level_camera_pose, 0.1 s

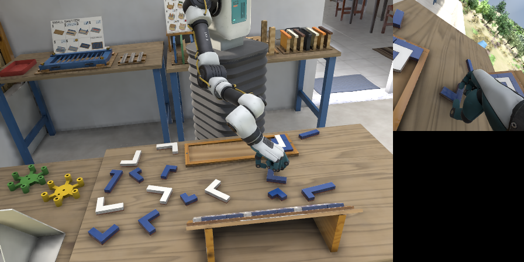R 203 682 830, 0 100 0, 96 0 -29, 16, tips 17 25 107, 17 68 108, 7 44 74, -10 40 66, -22 39 60. Base. Camera 1536, -4 52 85, 100 8 0
R551670458500600500596500471016t500500500i500500500m500500500r500500500l500500500 B500500500

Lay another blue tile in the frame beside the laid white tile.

R551673458500600500596500471016m500500499
